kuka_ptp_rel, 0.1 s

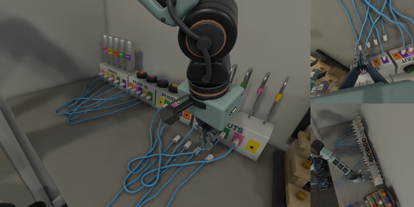R joints 20 33 -25 97 41 40 -61, 530 -334 949, 37 -4 -93, 13 99 0, 0. Torso joints 335. Base. Camera 220 -419 1227, 65 56 -52, 68 -74 6

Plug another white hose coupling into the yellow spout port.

PTP_REL {A1 0.25, A2 0.07, A3 0.04, A4 -0.12, A5 0.05, A6 0.10, A7 -0.21}
GRIP(0.2)
